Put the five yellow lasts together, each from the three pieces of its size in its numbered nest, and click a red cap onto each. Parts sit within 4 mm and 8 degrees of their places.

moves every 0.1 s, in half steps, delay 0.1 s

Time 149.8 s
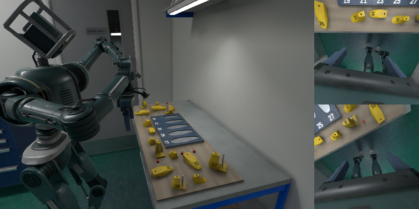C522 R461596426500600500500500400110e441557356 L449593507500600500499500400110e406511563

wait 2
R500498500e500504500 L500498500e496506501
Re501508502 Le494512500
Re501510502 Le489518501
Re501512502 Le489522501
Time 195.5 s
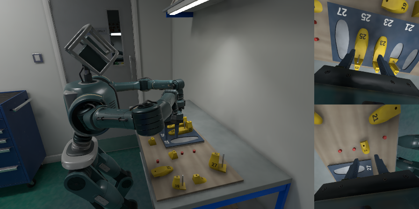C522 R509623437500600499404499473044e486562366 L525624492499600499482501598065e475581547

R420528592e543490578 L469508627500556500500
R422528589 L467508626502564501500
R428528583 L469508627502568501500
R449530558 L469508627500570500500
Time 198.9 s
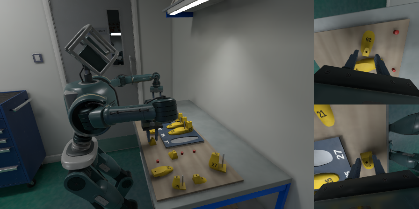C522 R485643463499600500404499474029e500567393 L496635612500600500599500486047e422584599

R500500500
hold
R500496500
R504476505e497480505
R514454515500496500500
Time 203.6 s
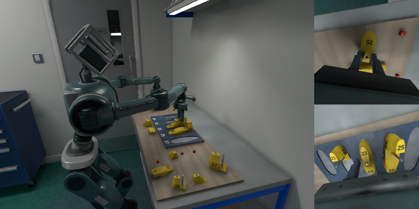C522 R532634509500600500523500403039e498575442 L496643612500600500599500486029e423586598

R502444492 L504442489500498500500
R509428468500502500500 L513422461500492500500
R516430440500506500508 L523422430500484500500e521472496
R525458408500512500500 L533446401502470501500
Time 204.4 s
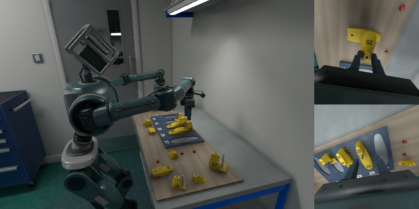C522 R539619481500600500507500400047e503565418 L506624583500600501597500524029e431581596

R531504377500528500500 L540484378498432499500
R532504375499528502500 L539486379498432499500
R533502376499528502500 L539486379498432499500
R532502378499530502500 L540486380500432500500
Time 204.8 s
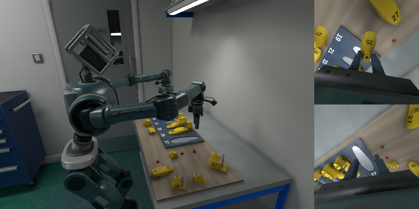C522 R546620455499600501487501401047e501566397 L514621557500600500574500567029e445581588

R532502375500530500500 L540486380500432500500
R532502375498528499500e475500435 L539486379500432500500
R531502377498524499500e478500446 L540486378500432500500
R531502380500518500500e478502453 L541486379501434498500
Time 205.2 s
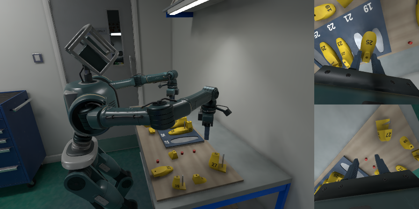C522 R553620429500600500466500406047e496567381 L523618531499600500534500594029e461580574

R527508391499512502500 L540486380501436498500
R518518428 L539484379499442497500
R509526464498502499500 L538486381498452499500
R502518488 L537490386498470499500
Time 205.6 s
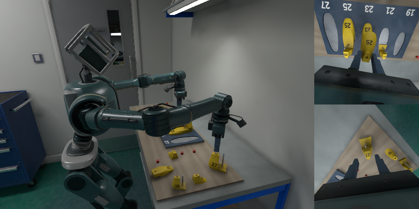C522 R558623410499600501459500409047e493568373 L531614505500600500490500599029e473577554

L532498403500484500500
L518516444
L508528482
R501500503 L502522501
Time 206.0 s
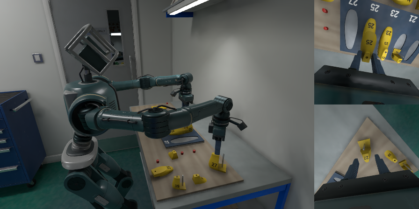C522 R558624409500600500459500409047e492569373 L537615489499600501479499598029e478574534

hold
hold
L500498500
R500502500 L500500500
R500508500 L500506500
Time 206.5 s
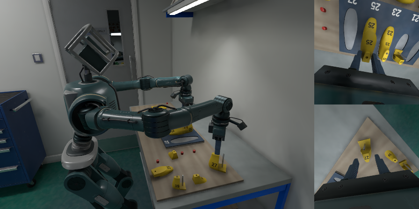C522 R558624409500600500459500409047e492569373 L537618489500600500479500598029e478576534

R502514501 L502512501
R502516501 L502516501
R502516501 L500516500
R500516500 L500522500
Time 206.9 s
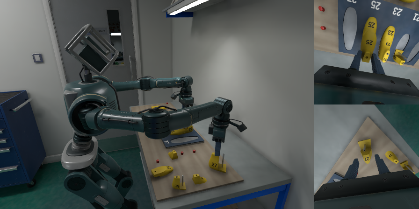C522 R558626409500600500459500409047e493570373 L537619489500600500479500598029e478577534

R500516500 L500526500
R500514500 L500532500
R500514500 L500536500
R500512500 L500538500
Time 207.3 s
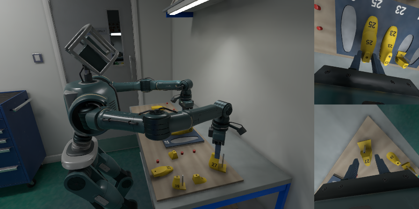C522 R558630409499600500459500409047e493571373 L537625489500600500479500598029e478580535

R500512500 L500534500
R500510500 L500524500
R500510500 L500514500
R500510500
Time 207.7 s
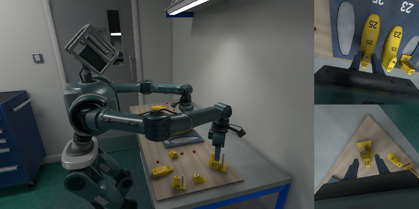C522 R558632409499600500459500409047e493572373 L537632489500600500479500598029e478583535

R500510500500500500471 L500502500500500500513
L500500500
hold
hold
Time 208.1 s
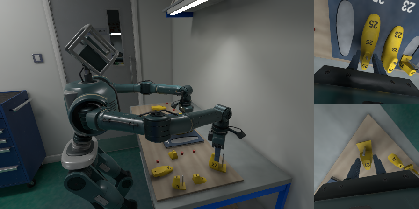C522 R558634409499600500459500409032e493573373 L537633489500600500479500598039e478584535

hold
hold
R500492504 L500492500
R496472516502502501500 L501466503
R492458535502512501500 L499440518
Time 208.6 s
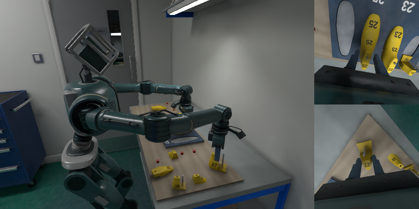C522 R558634410499600500459500409030e493573373 L537633489500600500479500598042e478583535

R487464559500540500500 L495434557
R484482576500568500500 L494450596500500500489
R484490576500584500500 L493482622
R486492566500588500500e510488527 L492506631
